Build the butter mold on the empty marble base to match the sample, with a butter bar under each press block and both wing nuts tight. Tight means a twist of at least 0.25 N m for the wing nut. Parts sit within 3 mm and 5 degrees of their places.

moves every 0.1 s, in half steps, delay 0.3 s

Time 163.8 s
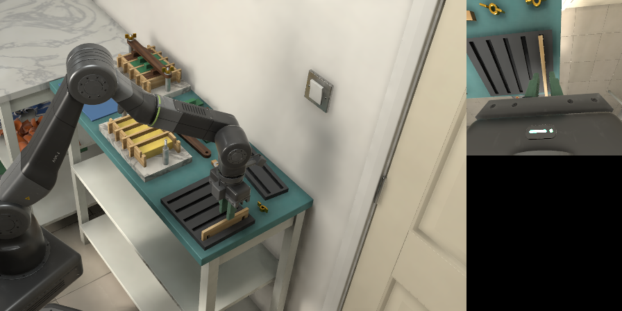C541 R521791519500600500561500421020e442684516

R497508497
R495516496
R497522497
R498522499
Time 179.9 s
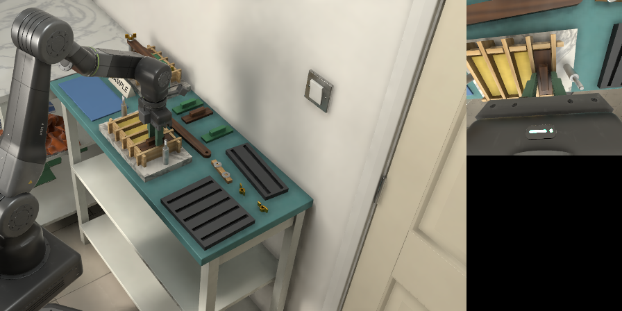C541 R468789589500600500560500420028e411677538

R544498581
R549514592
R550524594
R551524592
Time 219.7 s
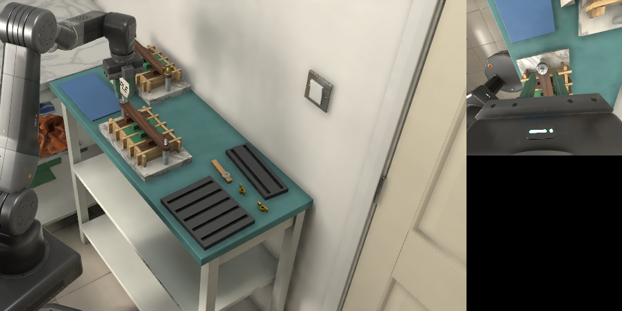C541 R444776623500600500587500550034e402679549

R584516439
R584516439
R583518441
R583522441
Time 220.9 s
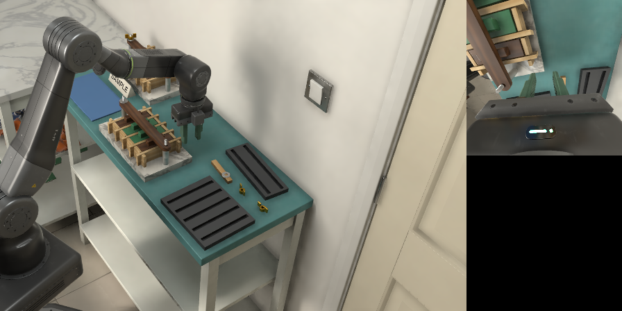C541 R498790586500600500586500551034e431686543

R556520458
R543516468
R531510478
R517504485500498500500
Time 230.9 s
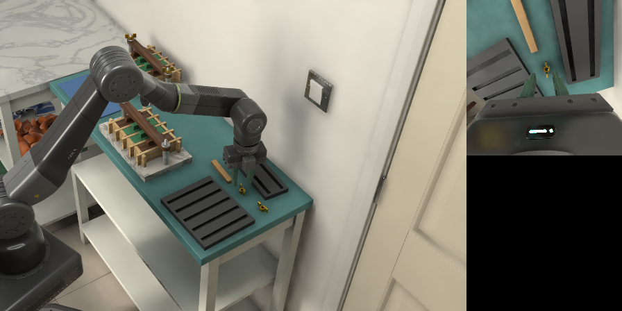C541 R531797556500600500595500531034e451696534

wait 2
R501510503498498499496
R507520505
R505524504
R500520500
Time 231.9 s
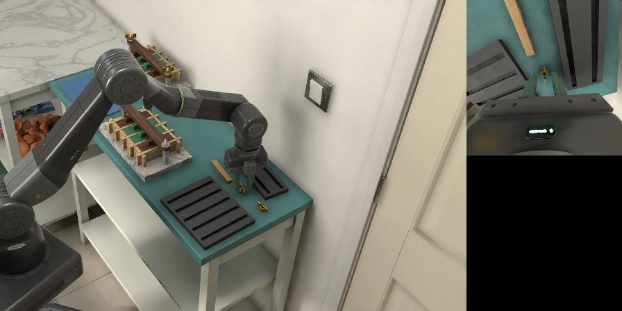C541 R532803557500600500595500532030e454699536

R498508499
hold
hold
hold
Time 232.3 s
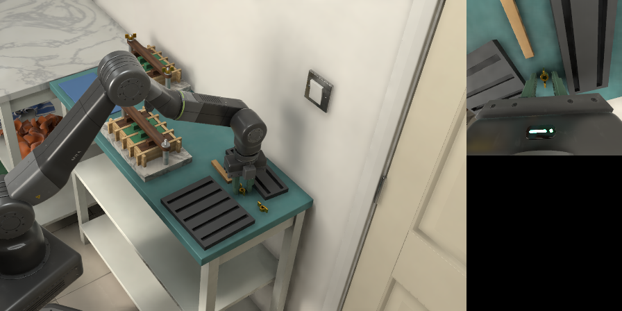C541 R533807556500600500595500532030e455700537

R497498501500500500478
hold
hold
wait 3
R493490501
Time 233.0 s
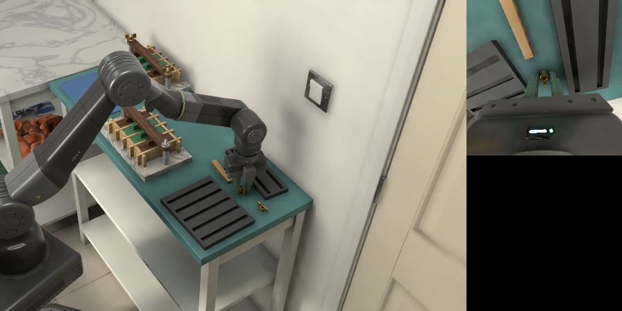C541 R533807557500600500595500532016e455700537

R487474505
R473462517
R455460531
R436464545
R425466556
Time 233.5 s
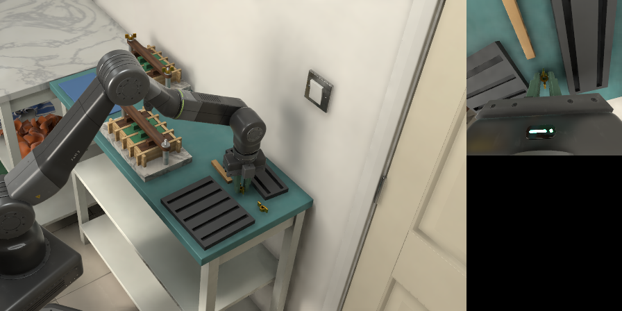C541 R531803558500600500595500532016e452697537

R419468560
R417468559502498501500
R415468558
R415468560
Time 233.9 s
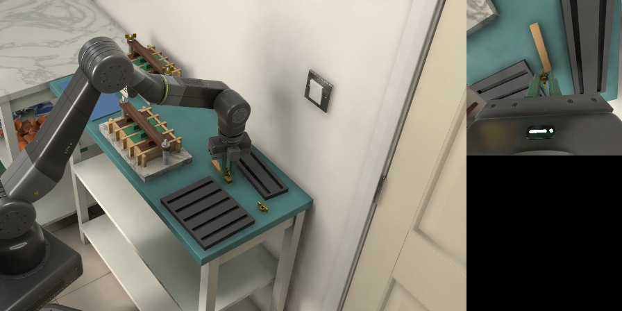C541 R517796568501600499595500532016e440690539

R416468561
R417468559
R417466559500498500500
R416468561
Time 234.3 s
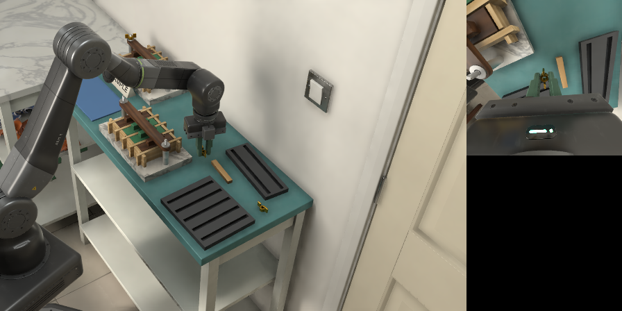C541 R499789582501600500595499533016e428684541

R416470561
R416474561
R415478560
R415480560
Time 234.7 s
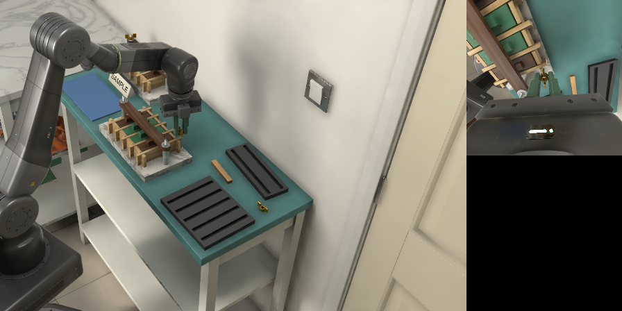C541 R483783593501600500594499533016e419681542

R415482560501498503500
R416482561
R420484558
R427486552500498500500
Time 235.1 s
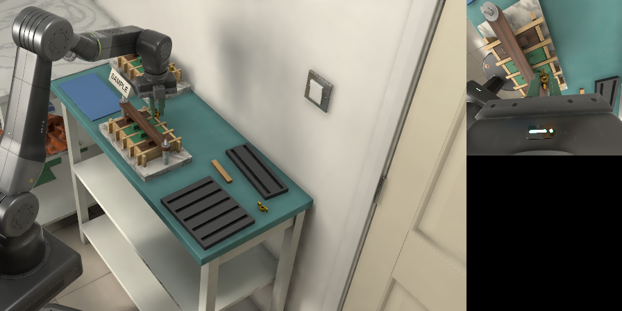C541 R462778609501600500594499533016e408679545

R439490542
R452496532
R467502523
R479502515
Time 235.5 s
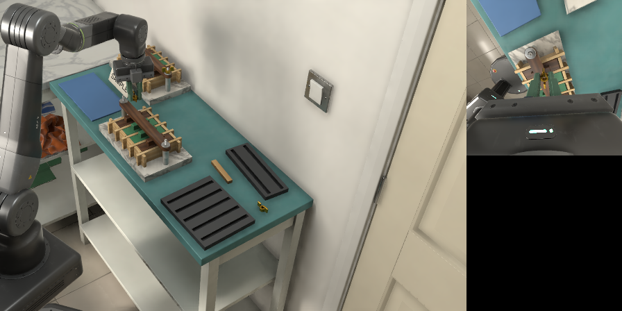C541 R447775620500600500594500535016e403679548

R489500506
hold
hold
hold
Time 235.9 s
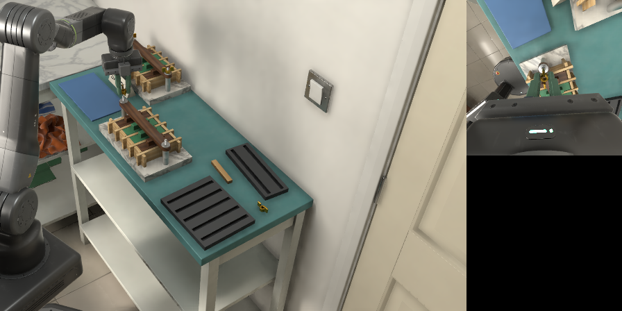C541 R439775626500600499594500535016e400680551

hold
hold
R502500496
hold
R502498496
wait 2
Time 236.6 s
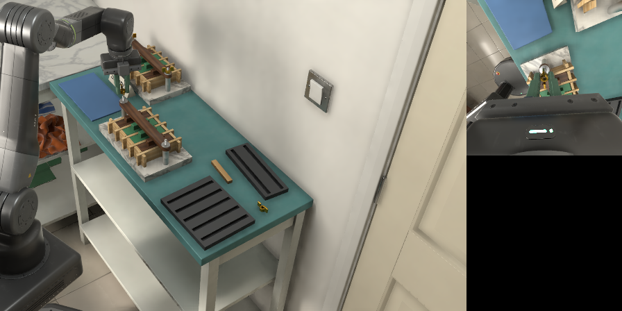C541 R439775626500600500594500535016e400680551

R499506497
R499514497
R499518497
R499518497
R499516497
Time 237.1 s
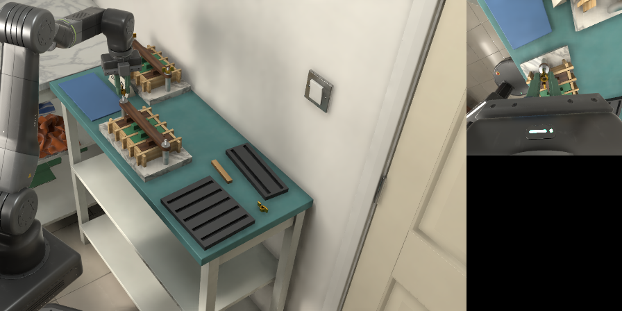C541 R439776626500600500594500535016e400680551

R501514498
R501508498
R499504497500508500500
R499502497500546500500
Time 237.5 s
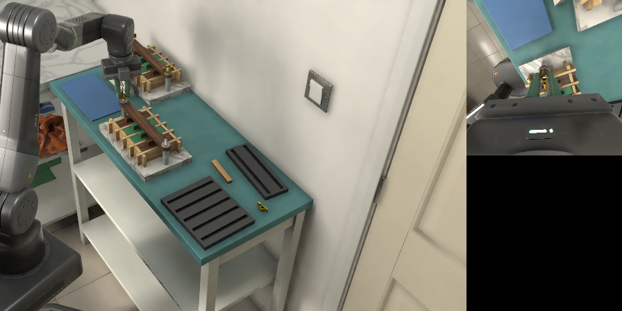C541 R439781626500600500594500535016e400681553

R499502497500588500500
R499502497501606498500
R499502497501610498500
R499502497500610500500
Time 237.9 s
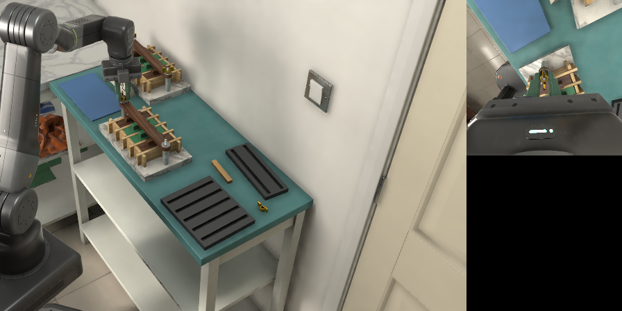C541 R439782626500600500598500521016e400681553

R499502497500610500500
R499502497500610500500
R499502497500610500500
R499502497500612500500
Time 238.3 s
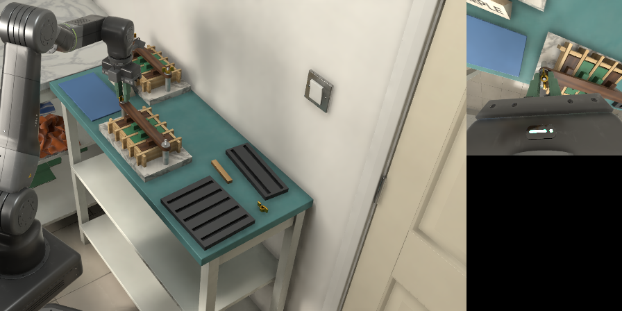C541 R439782626500600500576500436016e400681553

R499502497500604500500
R499502497500564500500
R499502497500524500500
hold
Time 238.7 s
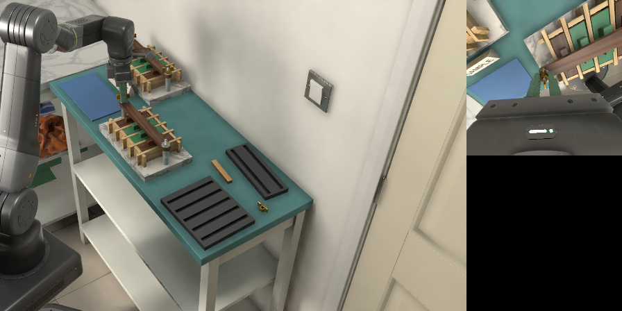C541 R439782626500600500505500400016e400681553

hold
R499498497
hold
hold
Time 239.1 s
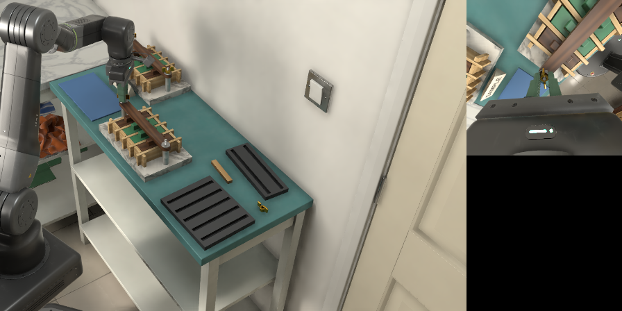C541 R439782626500600500486500401016e400681553

hold
R499498497500500500530
hold
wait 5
R501492498
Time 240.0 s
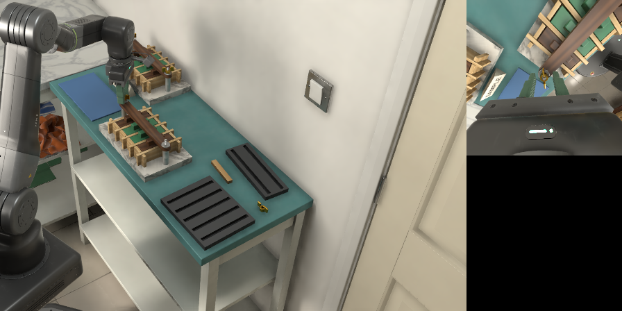C541 R439782626500600500486500401046e400681553

R502484496
R518484482500488500500
R539490464500474500500
R535494456500466500500
R512498455500466500500
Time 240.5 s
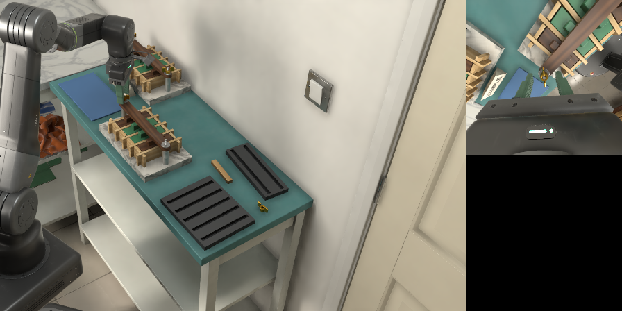C541 R440780625500600500487500401046e401680552

R486500462500466500500
R467498471500466500500
R459498490500464500500
R460500507500464500500
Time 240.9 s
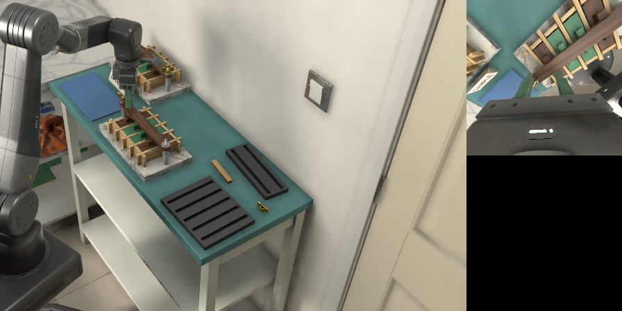C541 R445779618500600500508500400046e402678547

R478500528500464500500
R498500542500466500500
R520500545500466500500
R540500538500466500500
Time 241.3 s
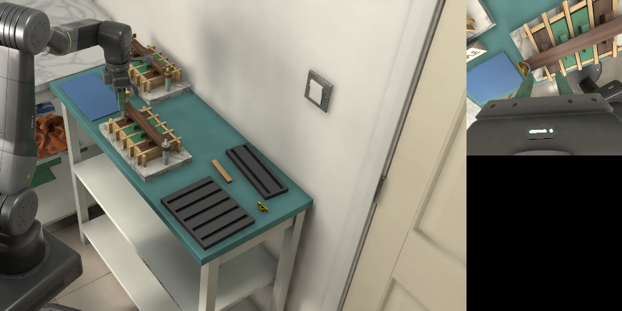C541 R437779616500600500537500407045e398677545

R554498522500466500500
R553500502500466500500
R536498480502466501500
R517498464500466500500
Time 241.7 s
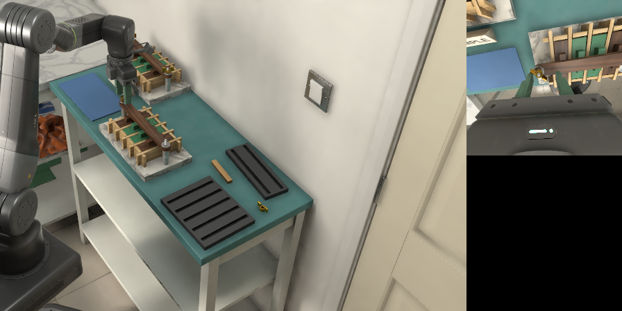C541 R443779625500600500560499420046e402681553

R494498456501466498500
R475498461501466498500
R463498480500466500500
R461498506500466500500
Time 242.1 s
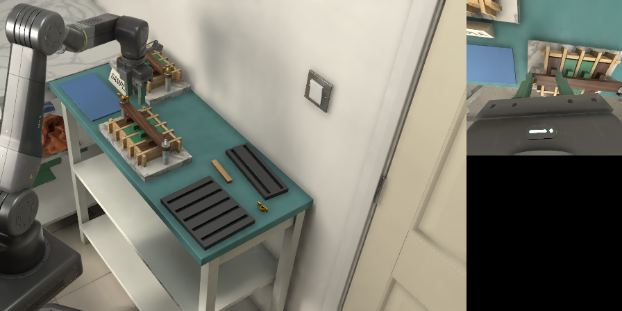C541 R449779622500600500577500436046e404681551

R473500530499464502500
R485500548499464502500
R503500555500466500500
R521500554500466500500
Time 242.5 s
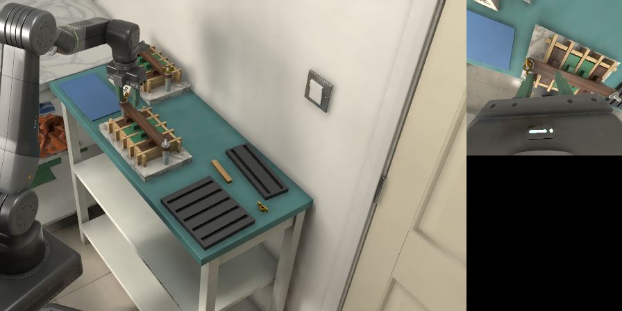C541 R443779619501600500592500461045e401679548

R536500534500466500500
R540500508502466501500
R534498481503466499500
R524498462501466498500
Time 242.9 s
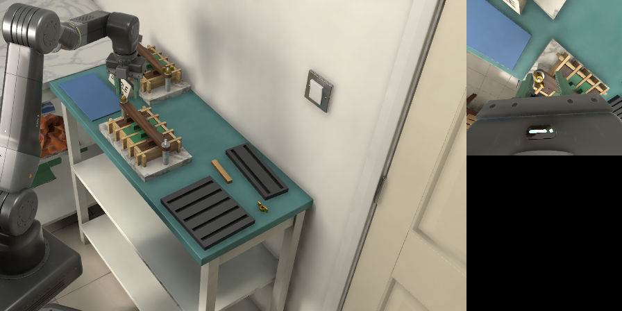C541 R445779630500600499599500487046e404684557

R504498458500466500500
R486498460500466500500
R468498478500466500500
R456498501500466500500
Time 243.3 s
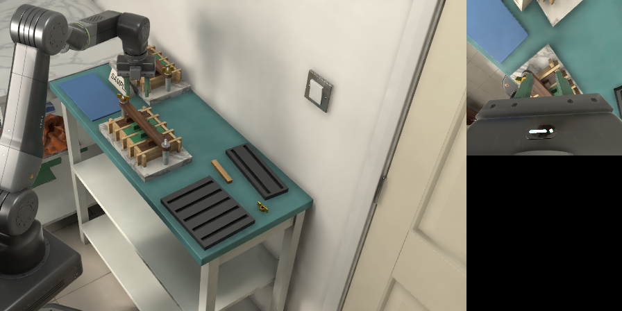C541 R450780626500600500599500513046e405682554

R457500526498464499500
R464500546500464500500
R480500554499466502500
R500500552499466502500
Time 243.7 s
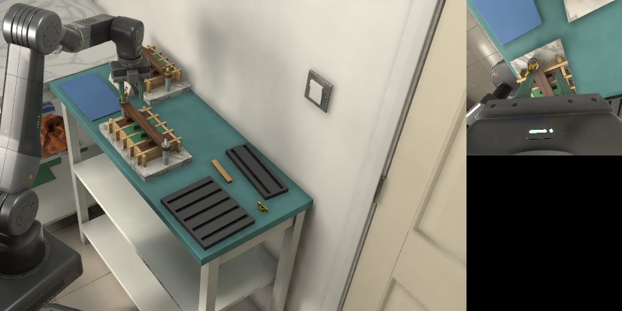C541 R444779624501600500592499538045e402681552

R521500533502466501500
R537498511502466501500
R538498487502466501500
R532498470502466501500
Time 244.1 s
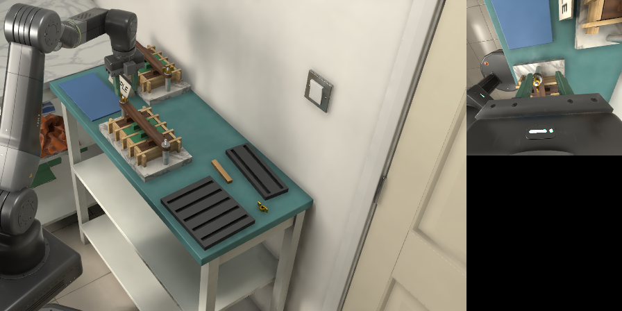C541 R442780635500600499579500562046e403685560

R513498458501466498500
R491498459501466498500
R465498475500466500500
R449500488498466499500
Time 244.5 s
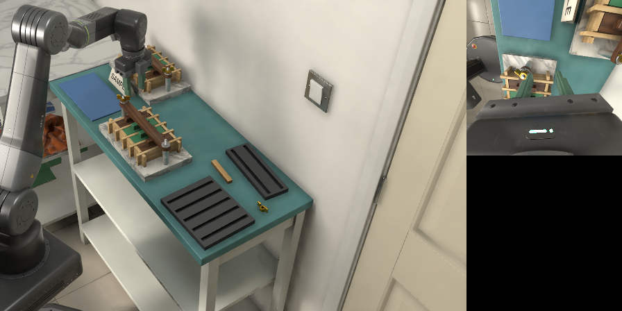C541 R448780632500600500560500580046e405684557

R457504493498464499500
R476510490499462502500
R493512491499462502500
R498510490500464500500
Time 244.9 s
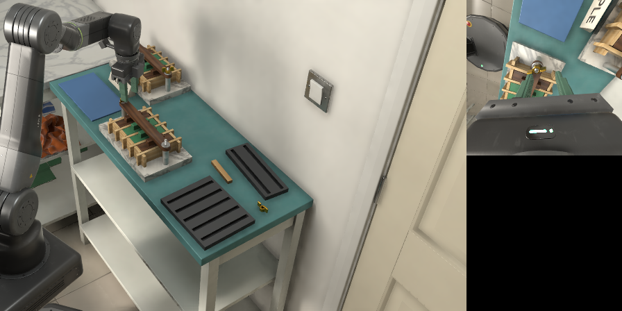C541 R441780628501600500537500593046e401681554

R498506495500476500500
hold
hold
R499498497
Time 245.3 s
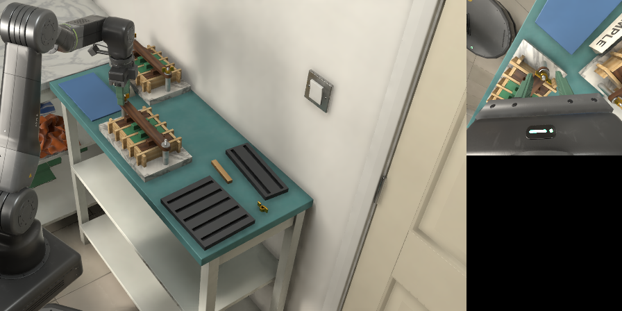C541 R440782626501600500513500599046e400681553

R499498497500500500462
hold
hold
hold
hold
